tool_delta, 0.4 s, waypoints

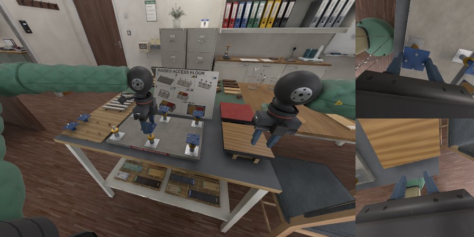R 307 332 296, 0 100 0, 97 0 -24, 42. L -129 345 403, -1 100 0, 24 0 97, 55. Base. Camera 454, 0 60 80, 100 0 0

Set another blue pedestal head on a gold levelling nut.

L501500501500499500490 B500500500
